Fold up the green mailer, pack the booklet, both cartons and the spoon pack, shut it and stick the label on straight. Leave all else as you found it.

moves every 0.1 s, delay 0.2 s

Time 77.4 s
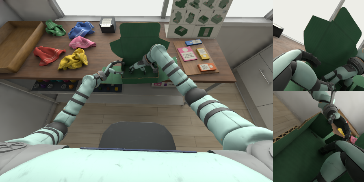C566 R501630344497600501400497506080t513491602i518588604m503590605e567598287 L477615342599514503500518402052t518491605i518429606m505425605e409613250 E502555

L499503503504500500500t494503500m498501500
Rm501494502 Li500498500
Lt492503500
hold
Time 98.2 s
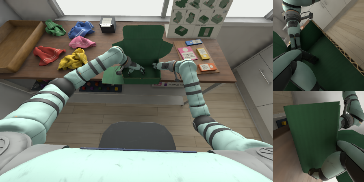C566 R534624354488574567401483502018t512523605i517554605m504554605e580614259 L499630341503600502401503488081t513510603i518411604m504410605e419588293 E502555

Lm500501501
Lt501494501
Lt501495501
R501500502 Lt501496500
R502500506
R503500509
R503500509 Lt501495501m500502502
R502501508 Lm500503502
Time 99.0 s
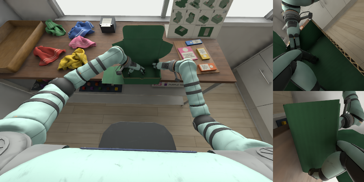C566 R535624356488574567401483502018t512523605i517554605m504554605e580613261 L499630341502600501401503488081t513510602i518411604m504409605e419588294 E502555

hold
hold
hold
Rm499501501 Lm500504502
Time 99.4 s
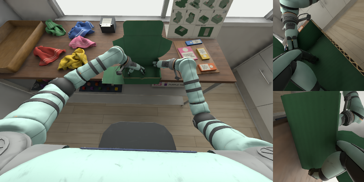C566 R535624357488574567401483501018t512523605i517554605m504554605e580612262 L499630341502600501401503488081t513510602i518411604m503409605e419588294 E502555

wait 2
Lm500505502
hold
R501501502500499500500t501505500i500496500m500497501
R501503502500497500500t501506500i500494500m500495500 Lm501505502
R501505501500496500500t500506500m500495500
R502508501500497500500t500506500i500494500m500495500 Lm501506502
R502511501t500501500i500494500m500495500
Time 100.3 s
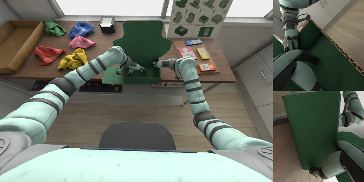C566 R534625357486574566401483498009t513528605i517549606m504550605e580612263 L499630341502600501401503488081t513510602i518411604m503409605e419588294 E502555

R502513502i500494500m500495500
R502514502t502507498i500497498m500499499
Rt502510497i500497498m500500499 Lm501507502
R503513502 Lm502507502
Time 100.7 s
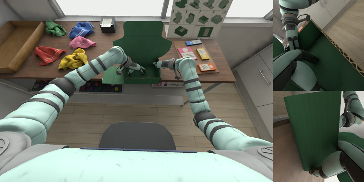C566 R534626357486575565401483498006t511527605i518545606m504547606e581611265 L499630342502600502401502488081t512509602i518411604m503409605e420588295 E502555

R503513502 Lt502496501m502508502
hold
hold
hold
